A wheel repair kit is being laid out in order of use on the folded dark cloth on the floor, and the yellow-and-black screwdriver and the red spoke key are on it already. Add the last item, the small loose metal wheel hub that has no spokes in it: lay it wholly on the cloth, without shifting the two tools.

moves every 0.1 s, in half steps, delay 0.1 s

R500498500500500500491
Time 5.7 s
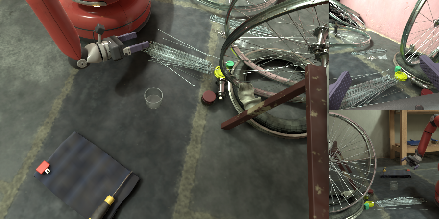C563 R483669409588507547545457422110e410584409

R516508498492502502500
R542522493481504505489
R563532489473504507500
R573538487468504511490
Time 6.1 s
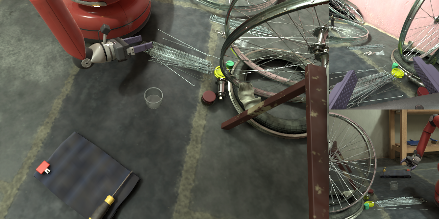C563 R489672408588513545545451425091e412584408

R577540486466506511500
R577542486466506511491
R575542486466508511500
R574542484466508511491
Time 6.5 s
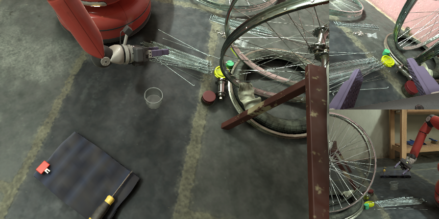C563 R505681405588530537547438437071e421585407

R574540484466506511500
R576540484466506511492e551516499
R576540482466508511500
R574542482466508511493
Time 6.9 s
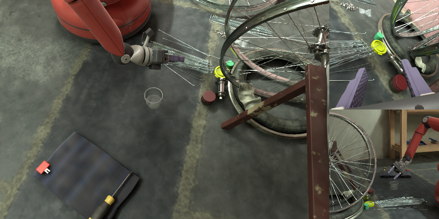C563 R521690401587544524550428451054e430587407

R574540482465506509500
R574540482465506509490
R572542481466508511500
R570542482466508511500e552544503
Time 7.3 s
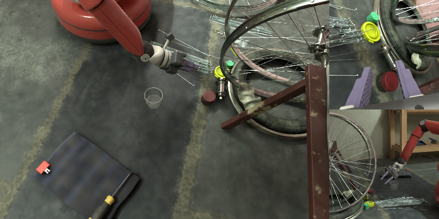C563 R536699398584554508553422467037e438594406

R570544482466506511500
R572544481466506511500
R563542481467508509500
R553534482471506508500
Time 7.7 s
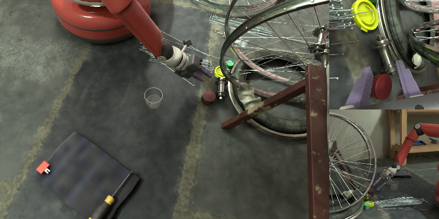C563 R551709394579561492559421484037e454600409

R535522484479504506500
hold
R503498495
hold
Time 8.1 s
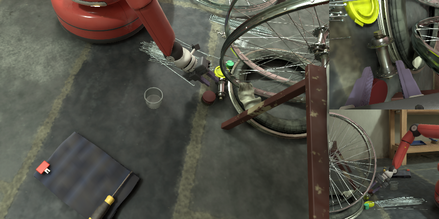C563 R557713392577562483561421492037e469601416

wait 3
R500496500
hold
hold
R502500501
R516512498
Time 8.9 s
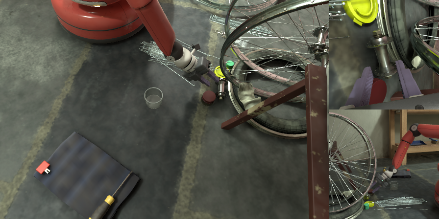C563 R557713392577562483561421492037e469601416

R531526494500502500500
R541534491e516556506
R541532491
R535526493
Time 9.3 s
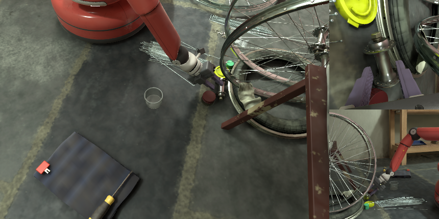C563 R564718390577562482561421491037e472608417

R526518495
R514506496
R504500499
hold
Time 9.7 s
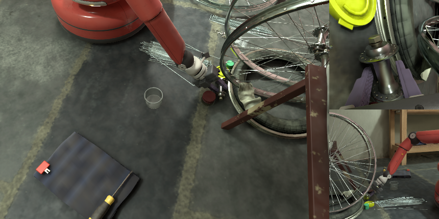C563 R568722389577562482561421491037e474616418

hold
R500498500500500500462
hold
hold
hold
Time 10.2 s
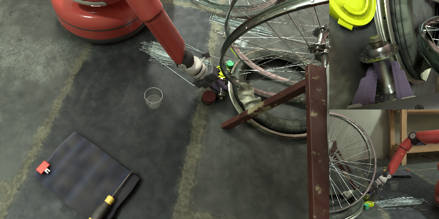C563 R569722389577562482561421491024e474616418

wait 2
R492482510
R483466521
R470444527
R453438527
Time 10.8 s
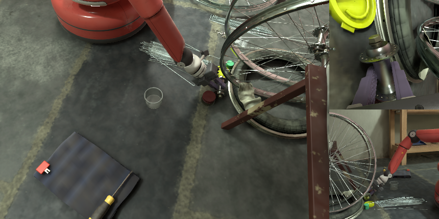C563 R566718392577562482561421491024e475607419

R440432524e474418495
R435434519e463424491
R440442516
R452452513
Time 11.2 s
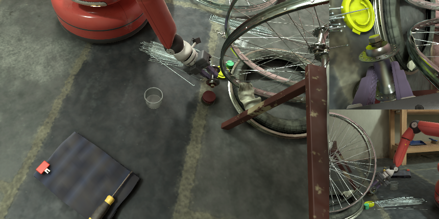C563 R555707396576562482561422491024e470593418

R471474508
R490488503
hold
hold
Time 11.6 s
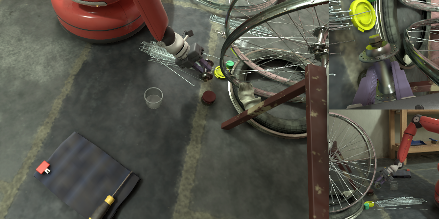C563 R549701398576562482561422491024e467586418

R477496477499506498500
R453496455499514498500
R431494435500520500500e462494483
R423494429500524500500e458494482
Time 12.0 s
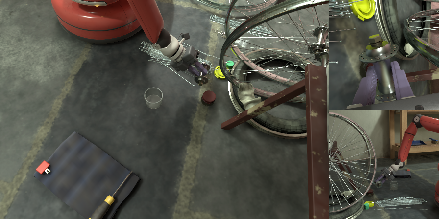C563 R543701392576561477560421487024e464585417

R413496420500526500500e454494481
R410496418500526500500e454496483
R412494416501526502500e455494485
R412494418501526502500e457500485
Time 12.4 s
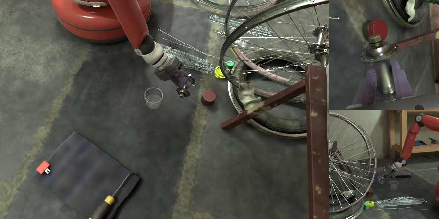C563 R524700375570562464557422476024e455583414

R412492418500526500500e457498487
R411494420500526500500e457502487
R410494418498526501500e458502488
R410496418500526500500e460508488
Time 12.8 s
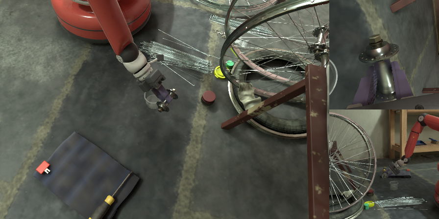C563 R506700358561563452552422465024e445583411

R410496418500528500500e462508489
R408494419500528500500e464508491
R409494421500526500500e464512491
R411492420500526500500e464514491
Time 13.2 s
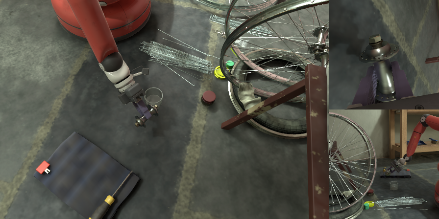C563 R487699341551563441545423455024e437584409

R411492420499526502500e467514492
R411494420499526502500
R409498421500526500500
R409498421500526500500
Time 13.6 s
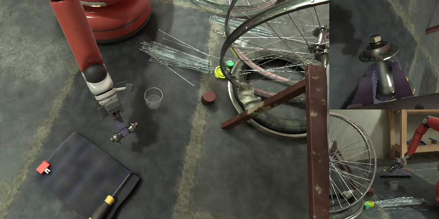C563 R468699324538564433536423447024e429587407

R409502423500526500500
R412508424500524500500
R412520426500524500500
R417528429498522501500e489570490
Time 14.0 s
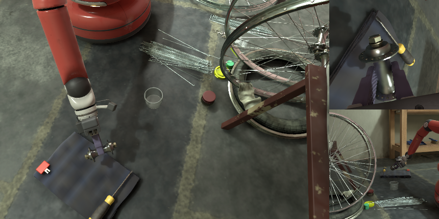C563 R449701308526564428526424441024e423594405

R435538443498516501500e492578492
R456542460498508501500
R471540477498504501500
R484530488
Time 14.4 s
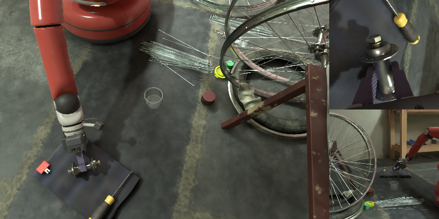C563 R436710297518564426521423439024e420609403

R495514495
R499502498500500500500
R500496500
hold
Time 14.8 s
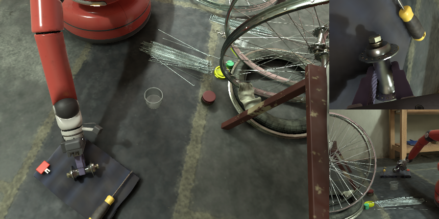C563 R435713296518564425520423439024e418616403

R501498502500500500513
hold
R501498502
hold
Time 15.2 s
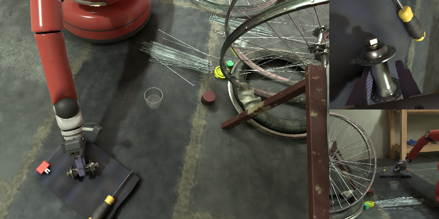C563 R435713296518564425520424439037e418616403

hold
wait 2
R498484515
R495468528
R491444537
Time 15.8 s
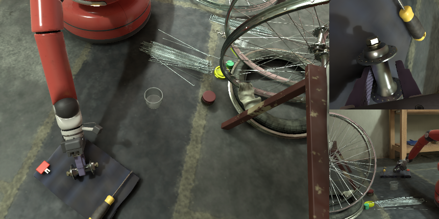C563 R435713297518564426521424439037e418614403

R489434546500500500540
R488420547500500500540e500402515
R489418544500500500540e495406520
R491424537500500500540
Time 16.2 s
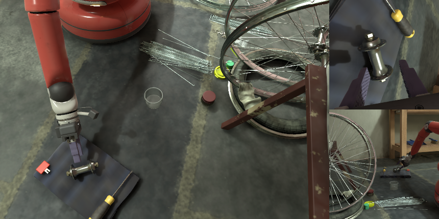C563 R433699306518564425521423439055e421594405

R495436528500500500540
R498464517
R500486506
hold
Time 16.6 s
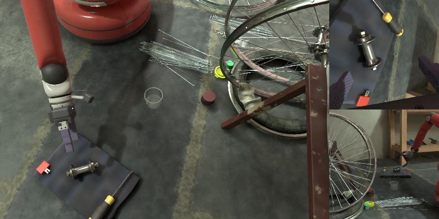C563 R431687312517564425521423439110e421580409

hold
hold
hold
hold
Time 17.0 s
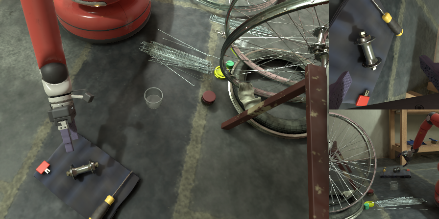C563 R431687312517564425521423439110e421580409

hold
hold
hold
hold
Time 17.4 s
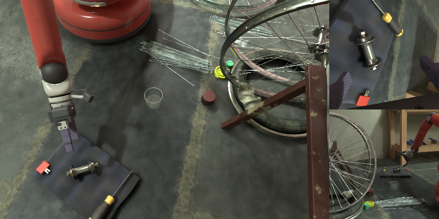C563 R431687312517564425521423439110e420580409

done
